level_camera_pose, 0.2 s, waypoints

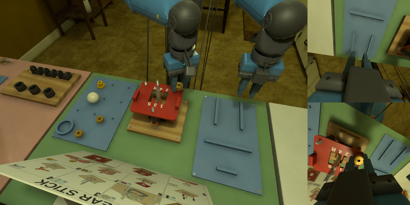R 62 417 411, 0 100 0, 95 0 31, 29. L 267 411 365, 0 100 0, -96 0 29, 24. Base. Camera 558, -4 77 63, 100 6 0
R515604353500600500595500531029 L567603341500600500404500529024 B500500500

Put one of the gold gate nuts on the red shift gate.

R515605353500600500595500531020
